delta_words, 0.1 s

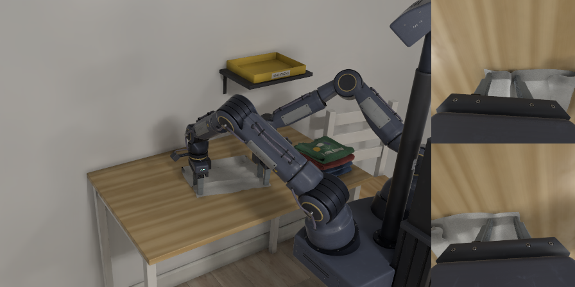R 197 969 1559, 0 100 0, 32 0 -95, 47. L -47 968 1490, 0 100 0, -28 0 96, 50. Base. Camera 985, 1 47 88, 100 -2 0

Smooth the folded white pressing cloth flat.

R down 2 L down 2
